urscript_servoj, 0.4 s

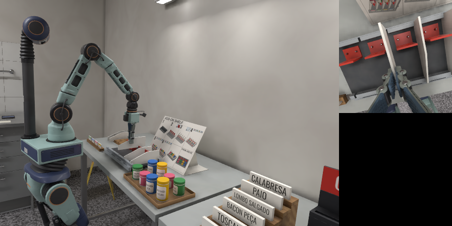R joints 21 19 6 120 -3 41 -1, 419 -106 987, -1 0 -100, -21 -98 0, 4. Torso joints 406. Base. Camera -477 -1231 1382, 74 66 -14, 67 -74 5
servoj([0.3589, 0.3351, 0.1051, 2.0939, -0.0510, 0.7227, -0.0136])
rq_move(248)
set_torso([0.406])
set_base([0.000, 0.000, 0.0000])

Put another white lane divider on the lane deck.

servoj([0.3526, 0.3719, 0.0987, 2.1111, -0.0615, 0.6649, -0.0044])
rq_move(255)
set_base([0.000, 0.000, -0.0001])
